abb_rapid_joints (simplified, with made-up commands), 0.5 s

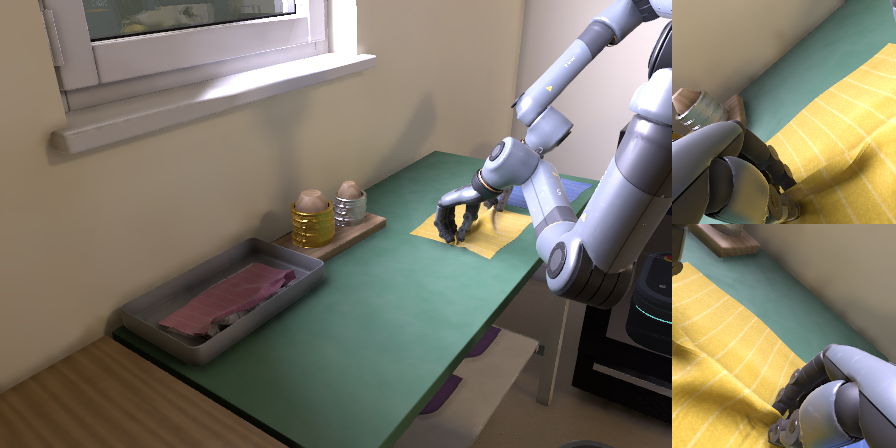R joints 77 69 -111 111 -149 39 -88, 476 -208 798, -5 0 -100, 100 8 -5, 1, tips 17 42 124, 25 61 125, 6 57 126, -14 63 121. L joints 11 13 -55 100 -16 -77 62, 477 -17 798, 0 0 -100, -100 0 0, 0, tips 17 -42 125, 25 -60 125, 6 -56 126, -13 -55 121. Torso joints 690. Base. Camera -11 978 1344, 58 -69 -43, -77 -63 -3
T_ROB_R: MoveAbsJ [77.3,68.9,-111.1,111.5,-149.1,39.0,-88.1], v10, fine, tool0;
T_ROB_R: g_MoveTo 0.7;
T_ROB_R: Set_thumb [16.6,41.6,124.5];
T_ROB_R: Set_index [24.8,61.0,125.0];
T_ROB_R: Set_middle [5.6,56.6,125.5];
T_ROB_R: Set_ring [-14.0,63.0,121.1];
T_ROB_L: MoveAbsJ [11.2,12.5,-54.7,100.0,-15.9,-76.5,61.5], v10, fine, tool0;
T_ROB_L: g_MoveTo 0.0;
T_ROB_L: Set_thumb [16.6,-41.9,124.5];
T_ROB_L: Set_index [24.7,-60.4,125.0];
T_ROB_L: Set_middle [5.6,-56.1,126.0];
T_ROB_L: Set_ring [-13.3,-54.8,121.4];
Set_torso [689.6];
Set_base [0.0,0.0,0.0];

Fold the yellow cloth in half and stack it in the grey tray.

T_ROB_R: MoveAbsJ [77.3,68.8,-111.4,111.2,-148.5,38.9,-88.5], v10, fine, tool0;
T_ROB_R: g_MoveTo 0.1;
T_ROB_R: Set_thumb [23.3,83.4,100.1];
T_ROB_R: Set_index [22.5,35.2,113.5];
T_ROB_R: Set_middle [5.6,43.5,118.3];
T_ROB_R: Set_ring [-12.9,50.6,121.2];
T_ROB_L: MoveAbsJ [11.2,12.5,-54.7,99.7,-15.6,-76.6,61.4], v10, fine, tool0;
T_ROB_L: g_MoveTo 0.1;
T_ROB_L: Set_thumb [23.7,-82.2,99.2];
T_ROB_L: Set_index [22.5,-34.3,113.6];
T_ROB_L: Set_middle [5.6,-41.7,117.6];
T_ROB_L: Set_ring [-12.4,-50.5,121.3];
Set_base [-0.1,0.0,0.0];
